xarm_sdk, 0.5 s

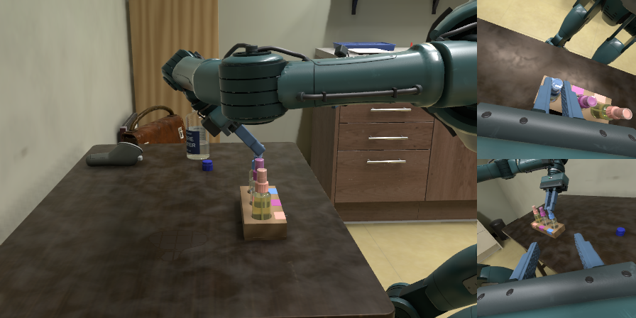R 400 -174 907, 23 94 -25, 97 -24 -1, 58. L 444 107 857, -53 -43 -74, -61 79 -2, 17. Base. Camera 51 946 1111, 44 -85 -29, -89 -46 0
right.set_servo_cartesian([399.5, -174.1, 907.0, -178.4, -75.6, 74.3])
right.set_gripper_position(450)
left.set_servo_cartesian([444.1, 107.0, 857.1, -178.6, -42.6, -143.1])
left.set_gripper_position(132)
base.move(0.0, 0.0, 0.0)

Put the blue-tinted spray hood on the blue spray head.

right.set_servo_cartesian([399.5, -174.1, 906.9, -178.3, -75.6, 74.3])
left.set_servo_cartesian([444.4, 106.0, 848.7, -180.8, -42.9, -141.3])
left.set_gripper_position(88)
base.move(0.1, -0.1, 0.0)
